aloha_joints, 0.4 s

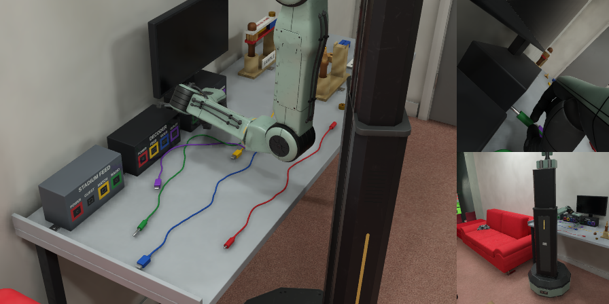R joints 34 -6 101 -55 -83 75, 305 -372 41, -17 -29 -94, -30 -89 33, 0, tips 20 41 130, 25 65 131, 8 54 75, -14 51 67. Torso joints 720. Base. Camera 142 1333 1073, 6 -83 -56, -100 -7 0
[0.590, -0.101, 1.760, -0.965, -1.453, 1.315, 0.00, 0.020, 0.041, 0.130, 0.025, 0.065, 0.131, 0.008, 0.054, 0.075, -0.014, 0.051, 0.067, 0.720, 0.000, 0.000, 0.000]

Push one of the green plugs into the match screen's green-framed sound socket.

[0.590, -0.076, 1.731, -0.965, -1.451, 1.318, 0.00, 0.025, 0.061, 0.119, 0.029, 0.049, 0.121, 0.008, 0.054, 0.076, -0.014, 0.051, 0.068, 0.720, 0.000, 0.000, 0.000]
